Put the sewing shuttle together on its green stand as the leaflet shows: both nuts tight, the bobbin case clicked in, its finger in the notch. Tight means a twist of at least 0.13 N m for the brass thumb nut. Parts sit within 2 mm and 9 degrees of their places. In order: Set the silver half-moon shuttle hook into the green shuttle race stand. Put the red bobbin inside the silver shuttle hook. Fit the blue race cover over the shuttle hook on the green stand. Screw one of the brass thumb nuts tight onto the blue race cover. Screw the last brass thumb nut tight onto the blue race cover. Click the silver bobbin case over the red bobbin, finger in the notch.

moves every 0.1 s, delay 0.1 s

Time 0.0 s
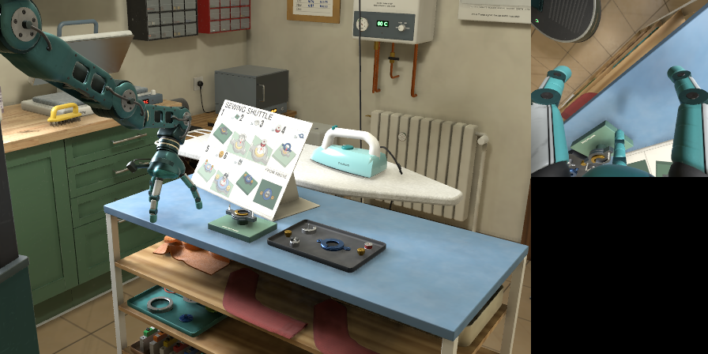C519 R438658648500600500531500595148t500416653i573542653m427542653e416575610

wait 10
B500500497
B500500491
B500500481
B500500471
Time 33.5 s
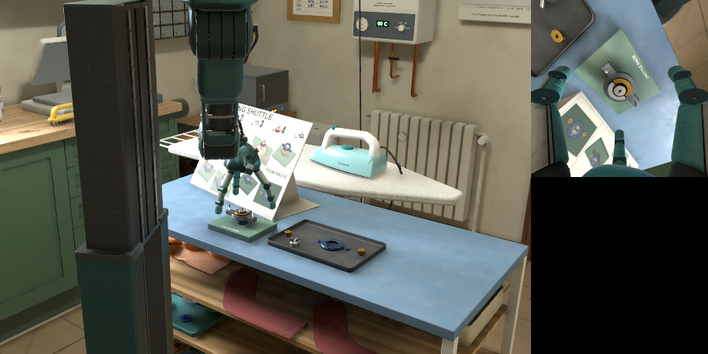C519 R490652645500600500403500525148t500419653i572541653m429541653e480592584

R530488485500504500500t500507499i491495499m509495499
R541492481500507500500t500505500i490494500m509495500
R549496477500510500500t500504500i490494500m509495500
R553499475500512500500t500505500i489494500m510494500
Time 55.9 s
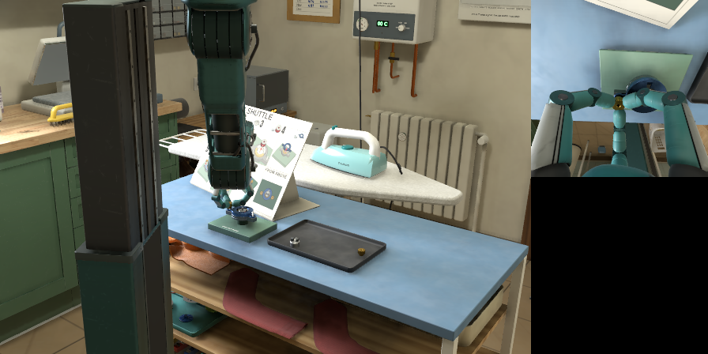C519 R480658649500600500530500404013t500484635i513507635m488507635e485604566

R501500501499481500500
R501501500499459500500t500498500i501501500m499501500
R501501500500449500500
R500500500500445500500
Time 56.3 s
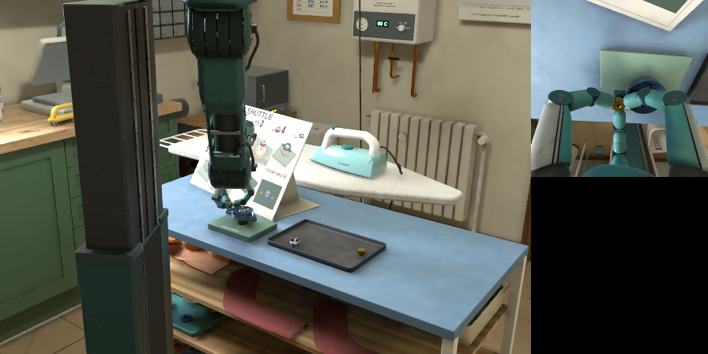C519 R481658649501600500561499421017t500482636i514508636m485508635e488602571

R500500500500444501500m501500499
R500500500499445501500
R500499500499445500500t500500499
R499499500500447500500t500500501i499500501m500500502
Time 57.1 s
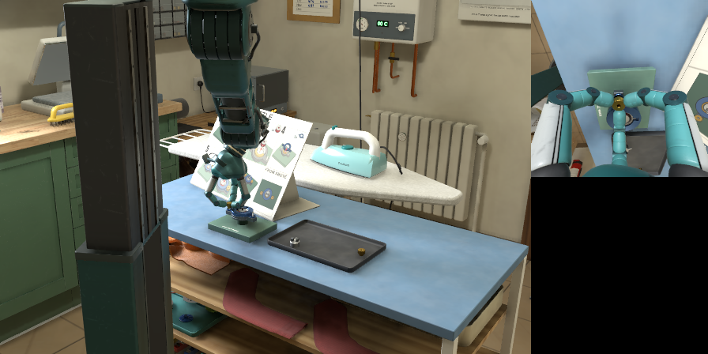C519 R481658650500600500594500533015t500483636i513508636m487508635e491586591

R500499499501552500500i489493491m510494492
R500499499501555500500t500509494i487493490m512493491
R500500500500556500500t500510493i485492488m513492489
R500499500500555500500t500511493i485491487m514492489
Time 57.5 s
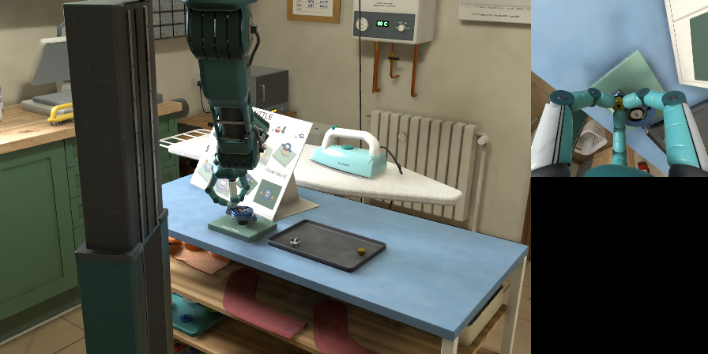C519 R481658649500600500593499464013t500484635i513507636m487507635e490597578

R500499500501554500500
R500499500501552500500t500510494i486492489m513493490
R500499501501536500500t500504497i493496495m506497496
R501499501501513500500t500499500i499500500m501500500
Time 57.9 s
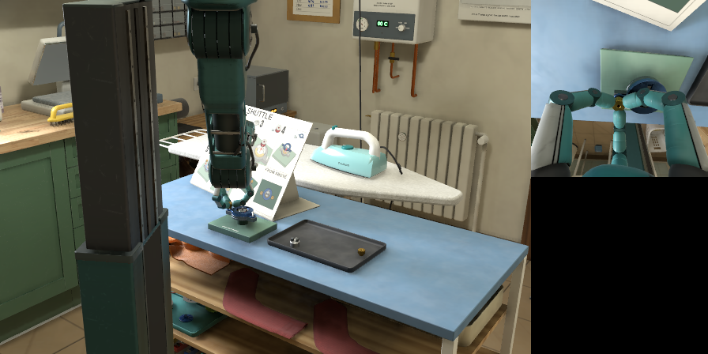C519 R480658649500600499538499407013t500484635i512507636m487507635e486603567

R501499501501486500500i501501500m499500500
R501500500500463500500t500498500i502501500m499501500
R501501500499450500500
R500501500499445500500m500500499
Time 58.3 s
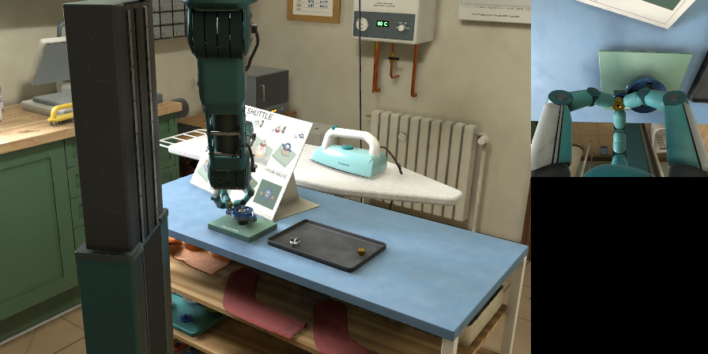C519 R481658649500600500549500413017t500482636i514508636m486508636e487603568

R500500500500444500500
R500499500500445501500
R500499500499445501500
R500499500499445501500t500500501i500500501m499501502
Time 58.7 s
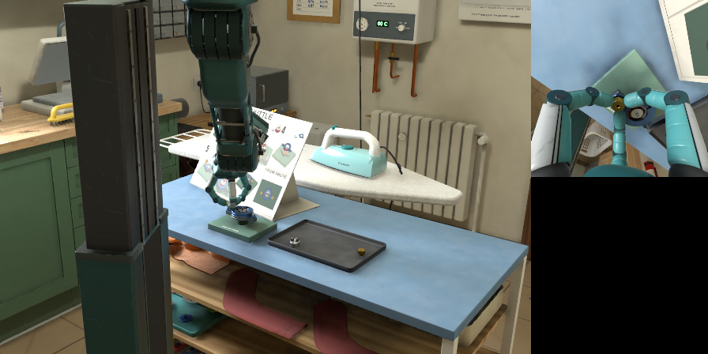C519 R481658649501600500597499477018t500481635i514508636m486508635e491596580

R499499500500460501500m499501501
Rt500506498i493496496m506497497
R500500499500512500500t500511494i486492490m513493491
R500500499500537500500t500513491i483490486m516491487
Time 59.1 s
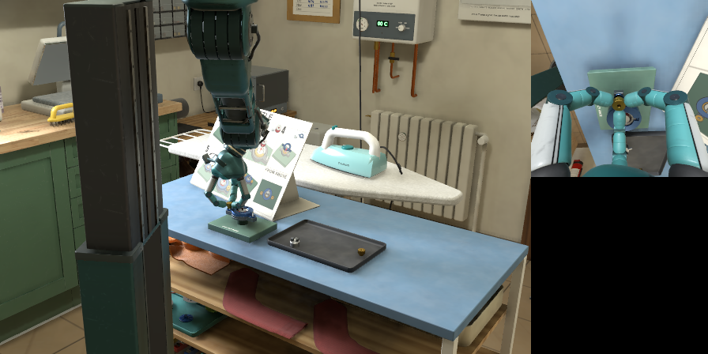C519 R481658650500600500594500533017t500482636i514508636m486508635e491586591

R500500499500551500500t500508495i489494492m510494493
R500500499500555500500t500509494i488493491m511494492
R500500500500555500500t500510493i486492489m513493490
R500500500501555500500t500511492i485491487m514492489
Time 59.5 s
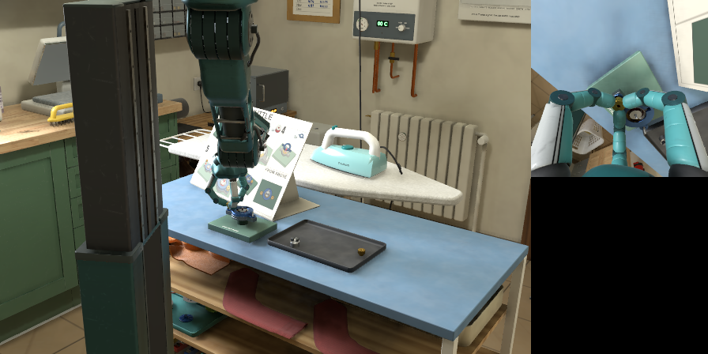C519 R481658650500600500595499468013t500484635i512507635m487507635e491596579

R500499500501541500500
R500499501501518500500
R500499501501504500500t500509494i487493490m512493491
Rt500507495i490494492m510494493
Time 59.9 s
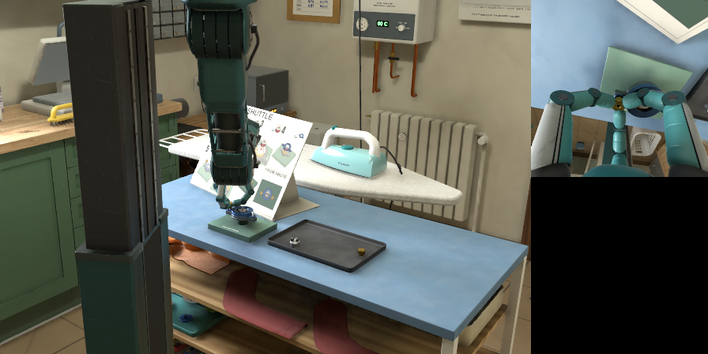C519 R480658649500600500562500421013t500484635i512507635m487507635e488602570

Rt500509494i488493491m512493492
R500499501500514500500t500511493i486492489m514492490
R500500500500535500500t500511492i485491487m514492489
R500499501501536500500
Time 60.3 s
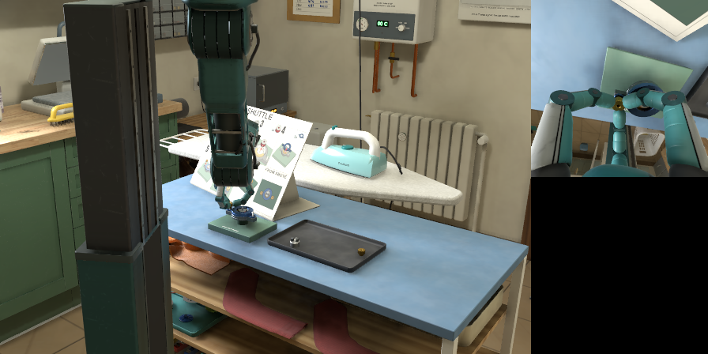C519 R480658649500600500555500416013t500484635i512507636m487507635e487603569

R500499501501518500500t500510493i486492489m513493490
R500499501500505500500t500509494i487493490m512493491
Rt500510493i486492489m513493490
Rt500511492i485491487m515492488
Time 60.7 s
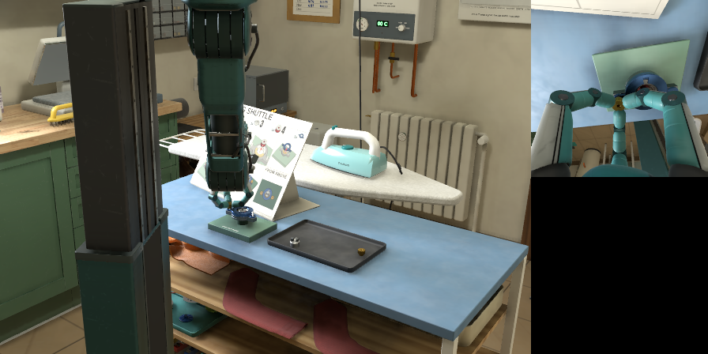C519 R480658649500600500524500403013t500484635i512507636m487507635e485604566

R501499501500499500500t500506496i492495494m508496495
R501500501500498500500t500500501i499500500m501500500
R501500501500486500500t500499500i501500500m499500500
R501500500500466500500t500498500i502501500m499501500
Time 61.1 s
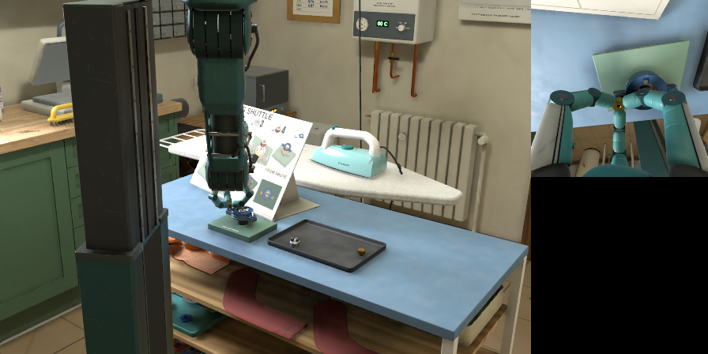C519 R480658649500600500527500404015t500483636i513507636m486508635e485604566

R501501500499451500500
R500501500499446500500
R500500500500445501500t500500499m500500499
R500499500500445501500
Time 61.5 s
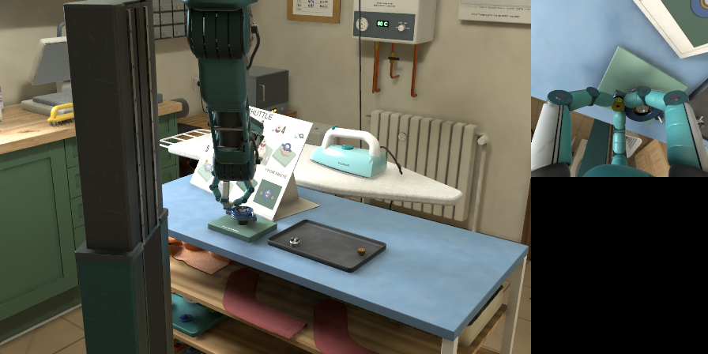C519 R481658650501600500584499445018t500482636i514508636m485508635e489600573

R500499500500445501500
R500500500499445500500
R499499500499456500500t500500501i498499501m502499502
R499499500500478501500t500504499i495497497m504498499
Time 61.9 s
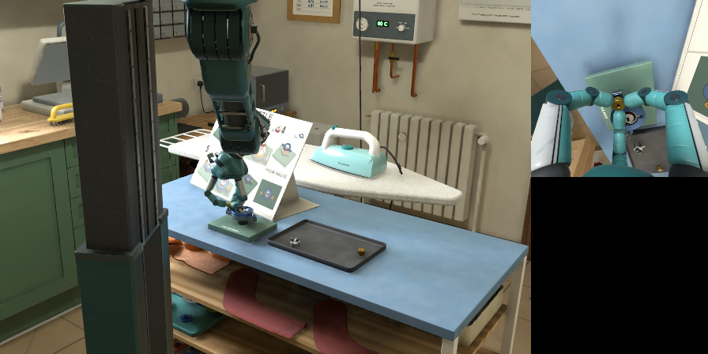C519 R481658650501600500597499523018t500481635i514508636m486508635e491589587

R500500499500506500500t500509495i488493491m510494493
R501500499500533500500t500513492i484491486m515491487
R500500499500549500500t500510494i486492489m513493490
R500500499500555500500t500510494
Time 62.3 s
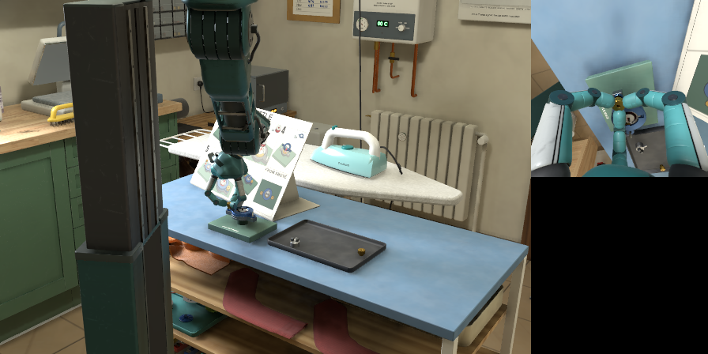C519 R481658650500600500600500502013t500484635i512507635m487507635e491590587

R500500499500556500500t500511493i485491488m514492489
R500500500501555500500
R500500500501555500500
R500500500501554500500
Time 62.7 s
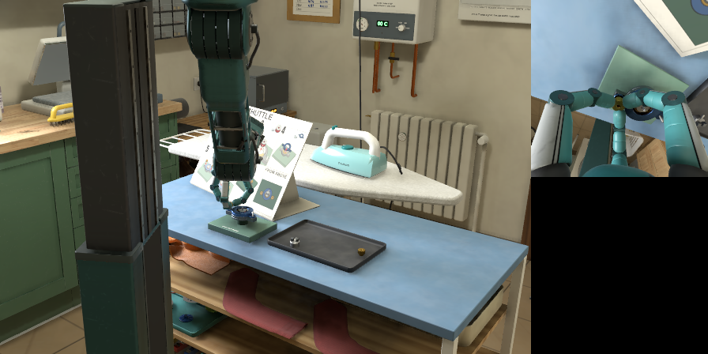C519 R481658649500600499569499428013t500484635i512507635m487507635e489600573

R500499501501544500500t500507496i491495493m509495494
R500499501501523500500t500501499i498499499m502499499
R500500501501498500500t500499500i501500500m499500500
R501500500500471500500t500498500i501501500m499501500
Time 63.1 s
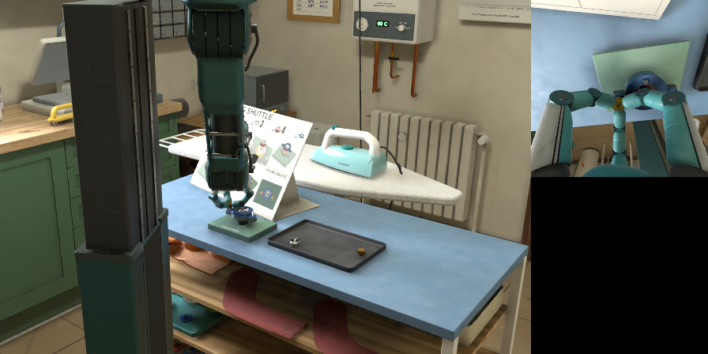C519 R480658649500600500527500404014t500484635i513507636m487508635e485604567

R501500500499454500500
R500500501500447500500
R500500500500445500500
R500500500500445500500
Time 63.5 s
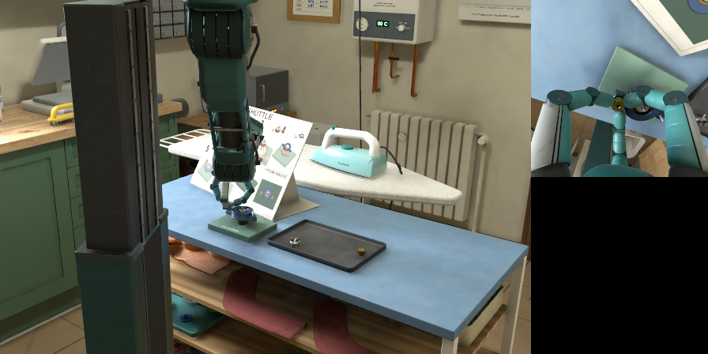C519 R481658649501600500582499442017t500481635i514508636m485508635e489601572

R500500500500446501500
R500500500499446501500
R500499500499452500500t500500501i501500501m502499501
R499499500500473500500t500504499i496498498m504498498
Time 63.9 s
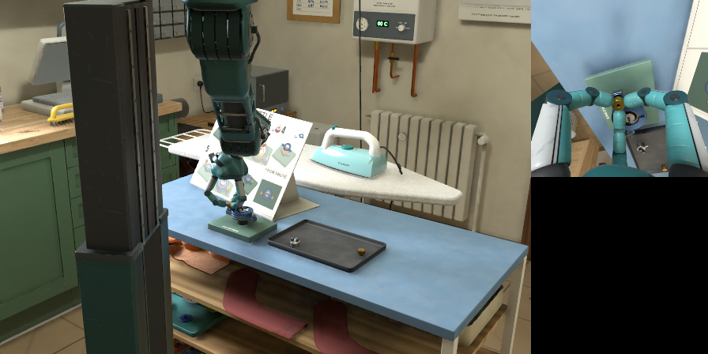C519 R481658650500600500598500520018t500481635i514508636m486508635e492590586

R499499500500500500500t500509495i489494492m510494493
R500500500500528500500t500511493i486492489m513493490
R501500499500547500500t500507495i489494492m510494492
R500499499501554500500t500507496
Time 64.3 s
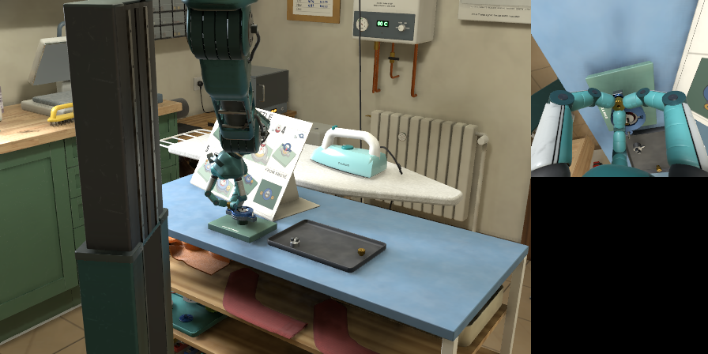C519 R481658650500600500600500506013t500484635i513507635m487507635e491589588

R500499500501555500500t500509495i487493491m512493491
R500500500501556500500t500510494i486492489m514492489
R500500500501555500500t500511493i485491488m515492488
R500500500501553500500
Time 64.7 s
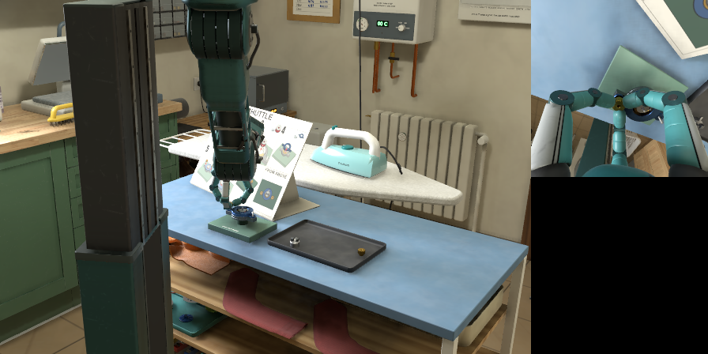C519 R480658649501600500564499424013t500484635i512507635m487507635e488602570

R500499501501547501500t500508495i489494492m511494492
R500499501501528501500t500502499i496498498m503498498
R501499501500503500500t500499500i501500500m499500500
R501500501499476500500t500498500i501501500
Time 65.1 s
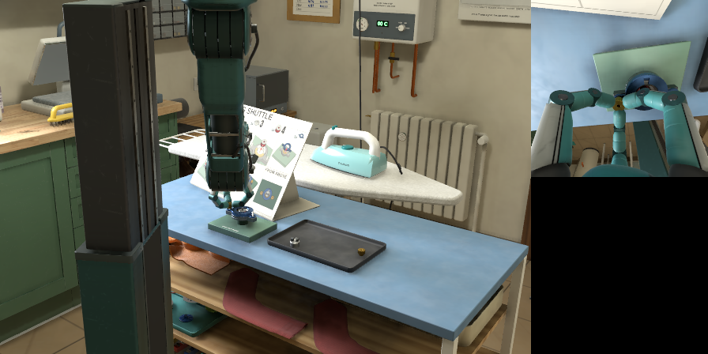C519 R480658649500600501526501404014t500484635i513507636m487508635e485604566

R501501500499457500500m499501500
R500500500500447500500m500500499
R500500500500445500500
R500500500500445501500
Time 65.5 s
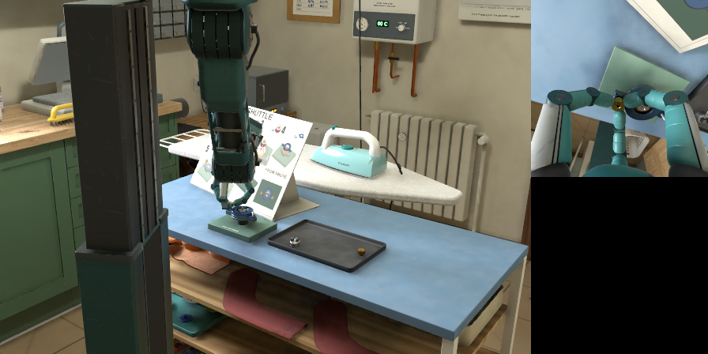C519 R481658650501600500579499439017t500482635i514508636m485509635e488601571

R500500500499445501500
R500499500499445500500
R499499500500449500500t500500501i499499501m501499502
R499499499500469501500t500502500i498499499m502499500
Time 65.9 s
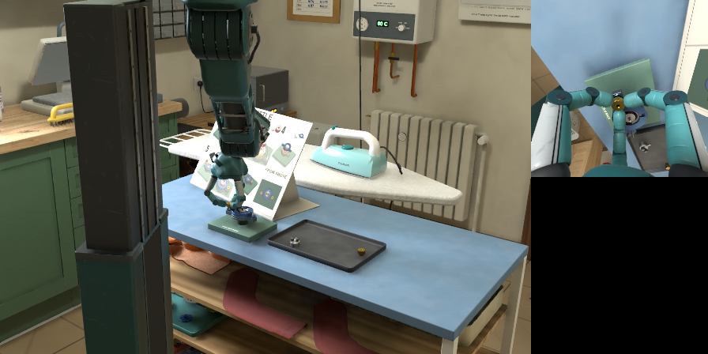C519 R481658650501600501597499525017t500481636i514508636m486508635e491587589

R500499499500494501500t500507497i491495494m508495495
R501500500500523500500t500511493i486492488m513492489
R500500500500544500500t500508495i489494492m510494493
R500499499500553500500t500508495i489494492m510494493
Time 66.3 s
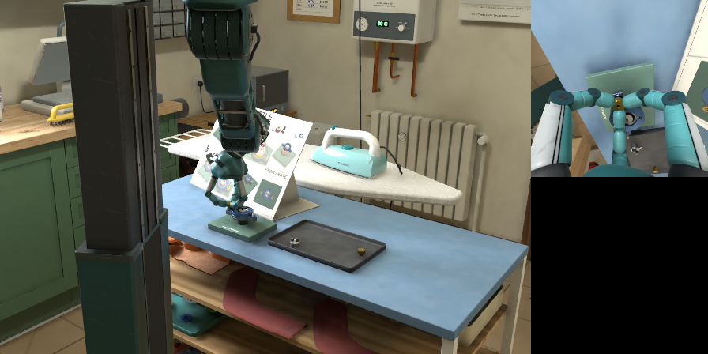C519 R481659650500600500600500510013t500484635i512507635m487507635e492588588

R500499499500555500500t500509494i487493490m511493491
R500500500500555500500t500511493i486492489m513493490
R500500500501555500500t500511492i485491488m514492489
R500499500501554500500
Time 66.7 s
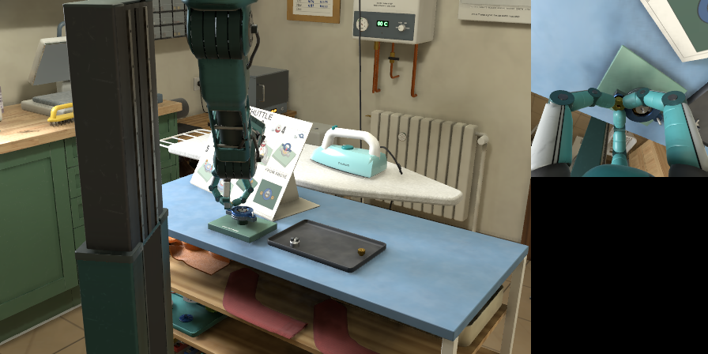C519 R481658649500600499567499426013t500484635i512507635m487507635e488601571

R500499501501550500500
R500499501501532500500
R500499501501512500500
hold
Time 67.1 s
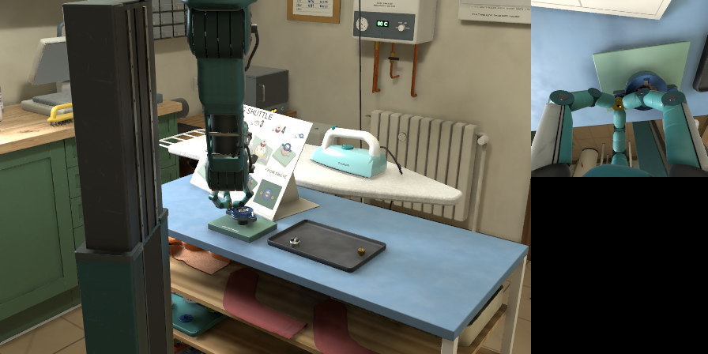C519 R480658649500600500525500403013t500484635i512507635m487507635e485604566

hold
R501499501500499500500t500509494i488493490m511493491
R501499501500494500500t500504498i495497497m505497497
R501500501500476500500t500499500i501500500m500500501
R501500501499458500500m499501500
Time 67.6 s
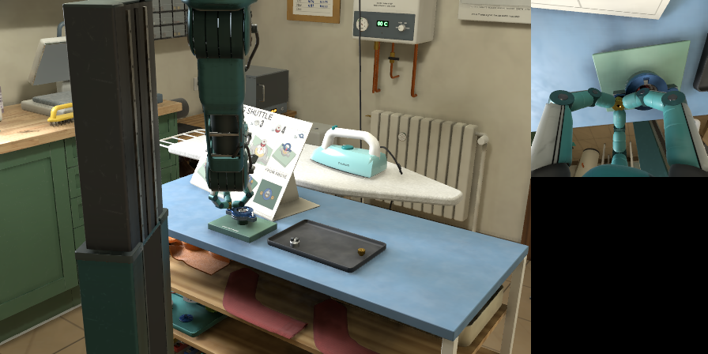C519 R480658649500600500528500404013t500484635i512507636m487507635e485604566

R501500500499448500500t500498500i501501500
R501500500499445501500m499500499
R500500500499444501500
R499500500500444501500
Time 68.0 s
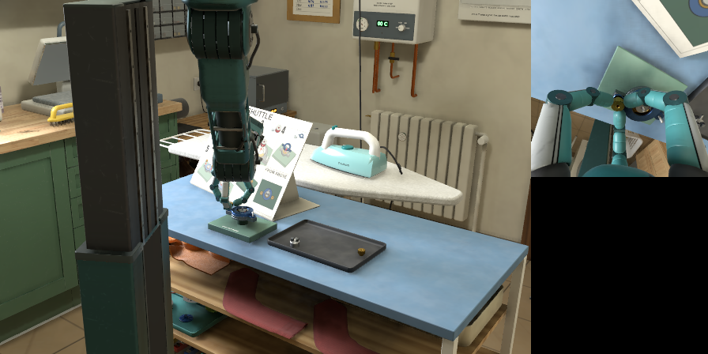C519 R481658650501600500583499445017t500481636i514508636m486508636e489600574

R499499500500445501500
R500499499499448501500i499499500m501500501
R499499499499467501500t500502500i498499499m502499500
R499499500500491500500t500507496i491495494m508495495
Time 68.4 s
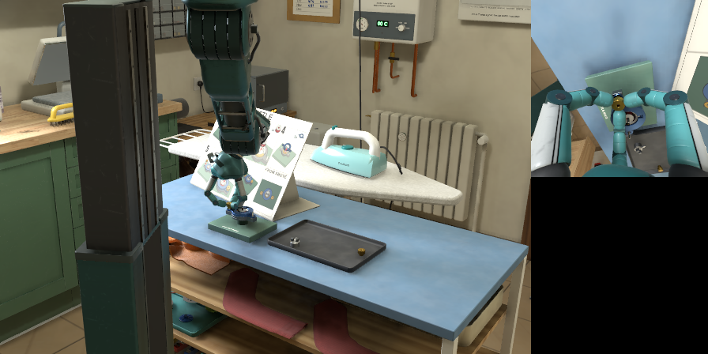C519 R481659650500600500597499523018t500481636i514508636m485508635e492588589

R500500500500520500500t500512493i485491488m513492489
R500500499500543500500t500508495i489493492m510494493
R500499499500553500500
R500499499500555500500t500509495i488493491m511494492
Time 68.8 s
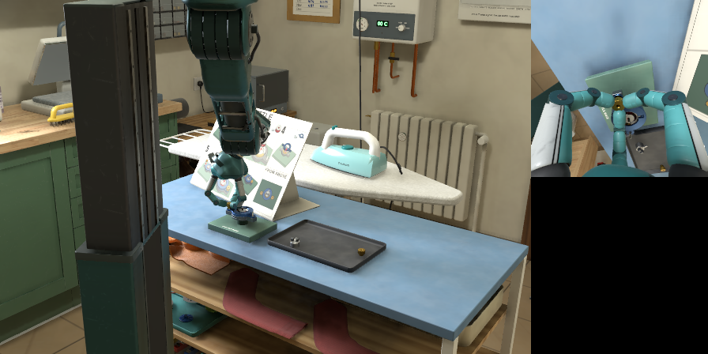C519 R481659650500600500600500502014t500483635i512507635m487507635e491591585

R500500500501555500500t500510493i486492489m512493490
R500500500501555500500t500512492i485491487m514492488
R500500500501554500500
R500500501501551500500t500510494i487492490m512493490
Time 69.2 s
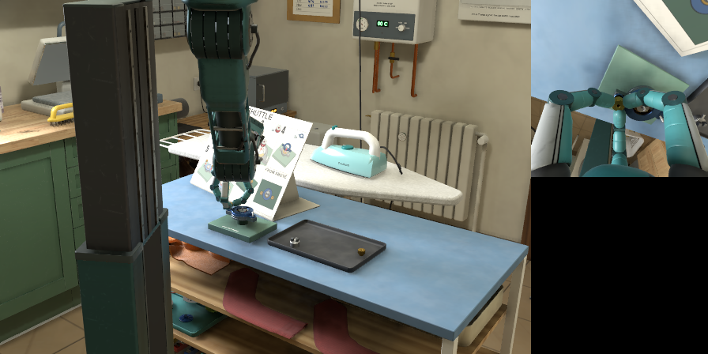C519 R481658649500600499561499421014t500483635i513507635m487507635e487603569

R500499501501534500500t500504497i494497496m505497496
R500499501501511500500t500499500i500500501m500500501
R501500501500483500500i501501500m499501500
R501500501499461500500t500498500
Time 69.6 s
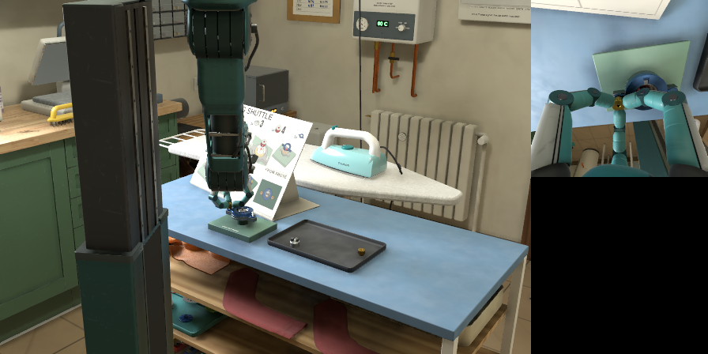C519 R480658649500600501526501404015t500483635i513507636m487508635e485604566

R501501500499449500500
R500500500499445500500m500500499
R500500500500444501500
R500500500500444501500
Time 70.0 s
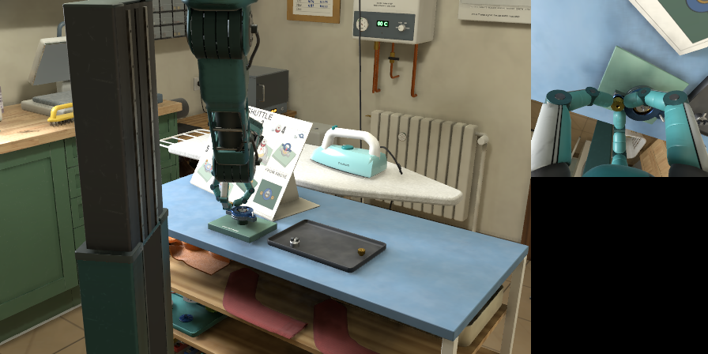C519 R481659649502600500581499442018t500481635i514508636m486508636e489600573

R500499500499444501500t500501500
R499499500499445501500t500500501i500500501m500500501
R499499500499463501500t500501500i499500500
R499499499t500506497i492496495m507496496
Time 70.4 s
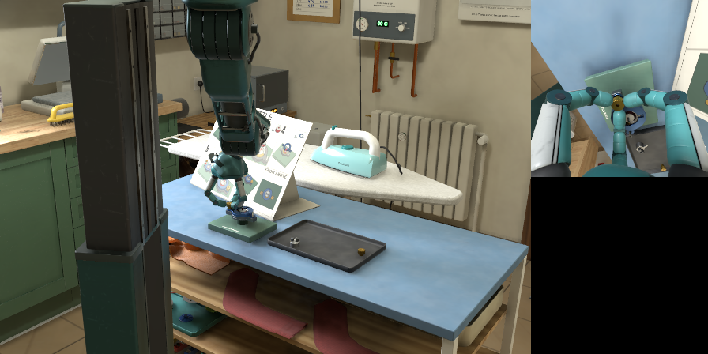C519 R481659650500600501598499521018t500481636i514508636m486508635e491588589

R500499499500514500500t500511493i486492489m513492490
R500500499500539500500t500509495i488493491m511494492
R500500499500552500500i489494492
R500499499501555500500t500508495i488493491m511494492
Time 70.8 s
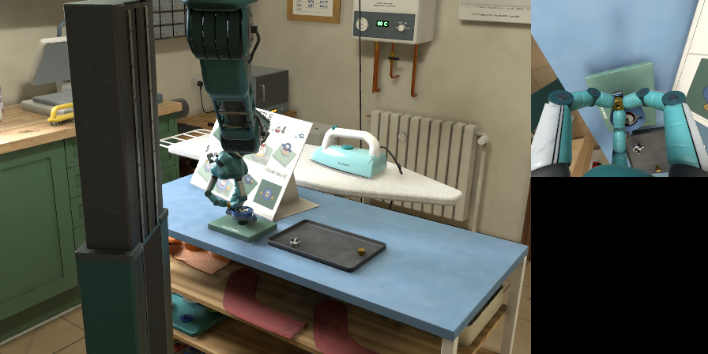C519 R481659650500600500600500496014t500483635i512507635m487507635e491594582

R500500500501555500500t500510494i486492489m513493490
R500500500500556500500t500511493i485491488m514492489
R500499500501555500500i484491487m515492488
R500500500501552500500i485491488m514492489
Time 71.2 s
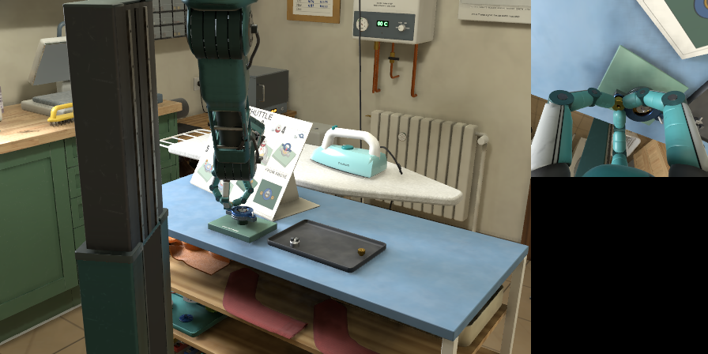C519 R481659649500600499572499430014t500483635i512507635m487507635e489601572

R500499501501537500500t500505497i492496495m507496495
Rt500499500i499500500m501500500
R500500501500489500500i501500500m499500500
R500500501500465500500t500498500i502501500m499501500
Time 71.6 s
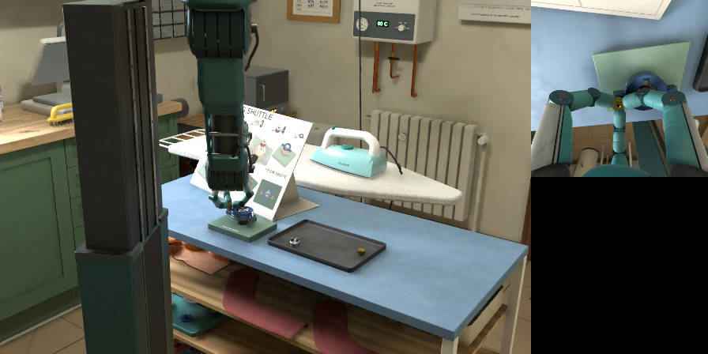C519 R480658649500600500526500403014t500483635i512507636m487508635e485604566

R501500500500451500500
R501500500500446500500m500500499
R500500500499445501500
R499500500499445501500
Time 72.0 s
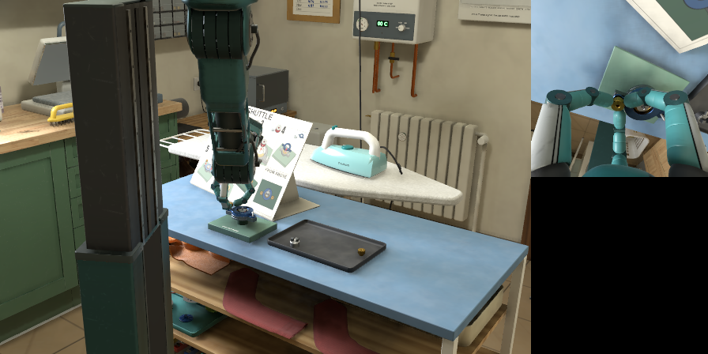C519 R481658649501600501579500439018t500481635i514508636m485508636e489600573

R500500500500445500500
R500500500500445500500
R499499500499459501500t500500501m499501501
R499499500499482501500t500505498i493496496m505497497
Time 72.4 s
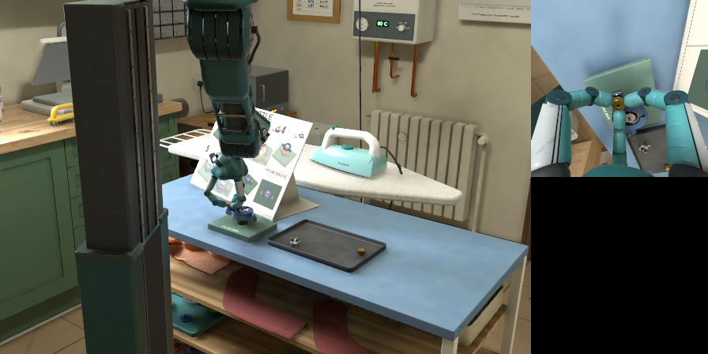C519 R481659649501600501598499518018t500481635i514508636m486508635e491589588

R500500500500509500500t500510495i487493491m512493493
R501500499500535499500t500513492i484491487m516491488
R501500499500550500500t500509494i487492490m513492491
R500500499501555500500t500510493i485491488m514492489
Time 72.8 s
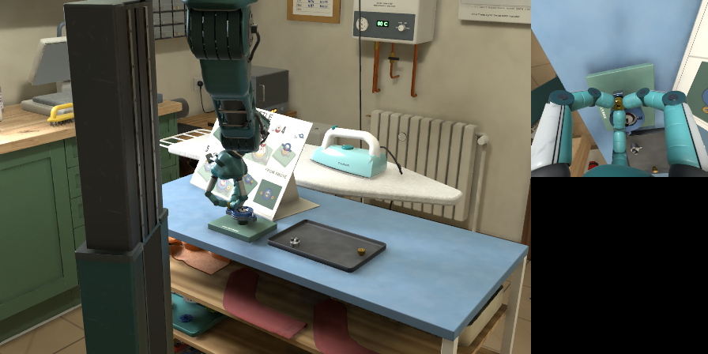C519 R481659650500600500599500510013t500484635i512507635m487507635e491590587

R500500499501556500500
R500500500501556500500
R500500500501555500500
R500500500501554500500
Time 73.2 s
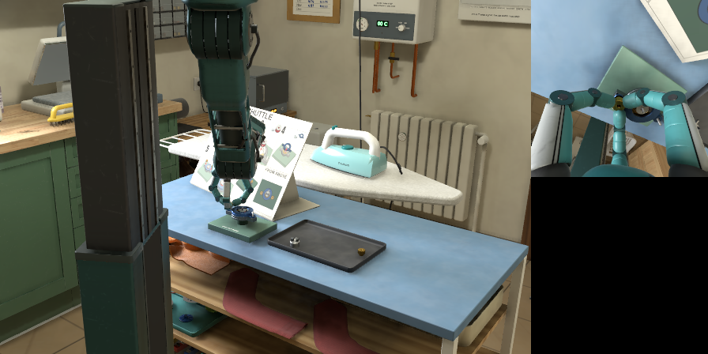C519 R481659649500600499568499427013t500484635i512507635m487507635e488602570

R500499501501543500500
R500499501501522500500
Rt500509494i486492489m513492490
Rt500508495i488493490m512493491
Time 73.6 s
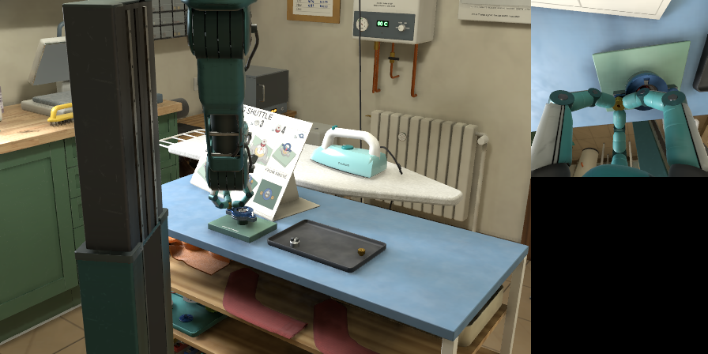C519 R480659649500600500525500403013t500484635i512507635m487507635e485604567

Ri487493490
Rt500505497i493496495m507496495
R501500501500498500500t500501500i499499500m501499500
R501500501500488500500t500499500i501500500m499500500
R501500500500468500500t500498500i501501500m499501500
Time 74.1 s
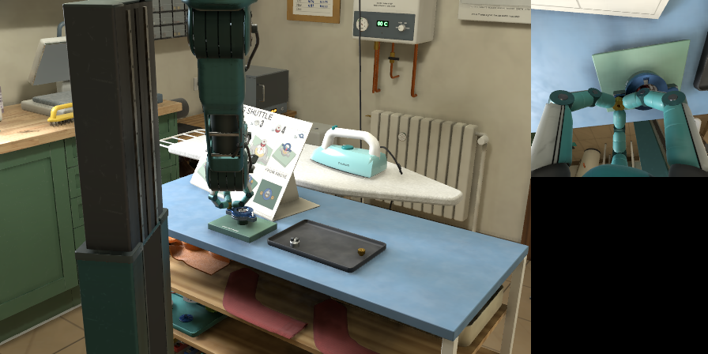C519 R480658649500600500525500403014t500484635i512507636m487508635e485604566

R501500500500453500500
R500501500499447500500
R500500500499445501500
R500499500500445501500
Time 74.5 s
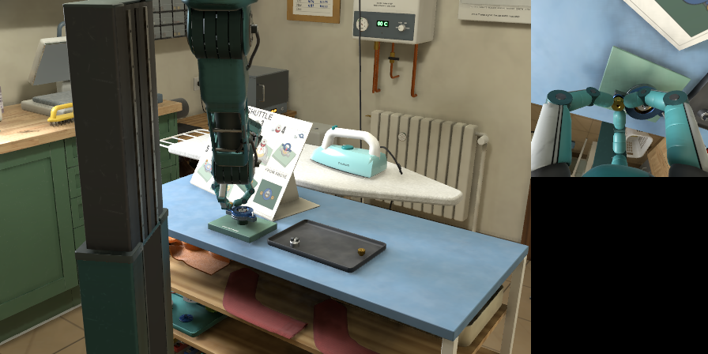C519 R481659649501600500583499444017t500482635i514508636m485508635e490599576

R500499501500446500500
R500500500500445500500
R500499500500454501500t500500501i501500501m502499502
R500499500500476501500t500504499i495497497m504498498
